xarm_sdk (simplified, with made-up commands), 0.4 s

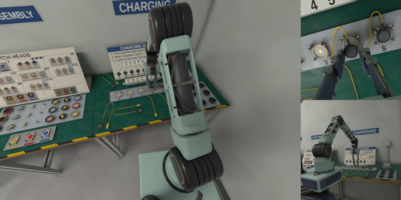R 582 52 63, -1 0 -100, 14 -99 0, 32. Base. Camera -5 127 650, 60 -7 -80, -11 -99 0
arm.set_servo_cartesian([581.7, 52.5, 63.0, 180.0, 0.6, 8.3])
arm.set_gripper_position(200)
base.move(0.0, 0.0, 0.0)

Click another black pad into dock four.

arm.set_servo_cartesian([590.2, 52.9, 62.9, 179.9, -0.1, 8.2])
arm.set_gripper_position(165)
